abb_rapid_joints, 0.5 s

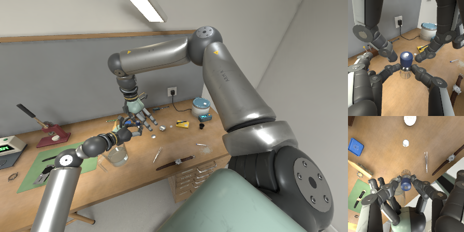R joints 120 26 -122 88 -72 27 -55, 591 -187 229, 1 1 -100, -92 -40 -1, 33, tips 0 -26 145, 23 102 129, 0 24 147, -23 102 129. L joints 34 5 -33 95 -54 -30 130, 587 -178 195, 36 -84 -40, -92 -38 -5, 20, tips 0 19 145, 23 -78 145, 0 -18 146, -23 -78 145. Torso joints 832. Base. Head -39 41. Camera 120 -56 666, 58 -47 -66, -63 -78 0
T_ROB_R: MoveAbsJ [119.6,26.1,-121.8,88.0,-72.3,26.7,-54.9], vmax, fine, tool0;
T_ROB_R: g_MoveTo 33.1;
T_ROB_R: Set_thumb [0.0,-26.4,144.9];
T_ROB_R: Set_index [23.0,102.4,129.1];
T_ROB_R: Set_middle [0.0,24.4,146.6];
T_ROB_R: Set_ring [-23.0,102.4,129.1];
T_ROB_L: MoveAbsJ [34.4,5.4,-33.1,95.1,-54.3,-30.1,130.0], vmax, fine, tool0;
T_ROB_L: g_MoveTo 19.6;
T_ROB_L: Set_thumb [0.0,19.3,144.5];
T_ROB_L: Set_index [23.0,-78.1,144.7];
T_ROB_L: Set_middle [0.0,-18.0,146.2];
T_ROB_L: Set_ring [-23.0,-78.1,144.7];
Set_torso [832.0];
Set_base [0.0,0.0,0.0];
Set_head [-39.0,41.3];

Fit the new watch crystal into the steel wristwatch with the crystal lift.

T_ROB_R: MoveAbsJ [119.4,25.8,-121.9,87.7,-72.3,26.9,-55.0], vmax, fine, tool0;
T_ROB_R: g_MoveTo 32.8;
T_ROB_R: Set_thumb [0.0,-26.1,144.5];
T_ROB_R: Set_index [23.0,102.2,129.0];
T_ROB_R: Set_middle [0.0,24.4,146.7];
T_ROB_R: Set_ring [-23.0,102.3,129.7];
T_ROB_L: MoveAbsJ [34.4,5.5,-33.0,94.9,-54.3,-29.9,130.0], vmax, fine, tool0;
T_ROB_L: g_MoveTo 4.7;
T_ROB_L: Set_thumb [0.0,-4.4,133.7];
T_ROB_L: Set_index [23.0,-78.0,144.7];
T_ROB_L: Set_middle [0.0,19.3,124.7];
T_ROB_L: Set_ring [-23.0,-78.0,144.7];
Set_base [-80.1,-94.2,0.0];
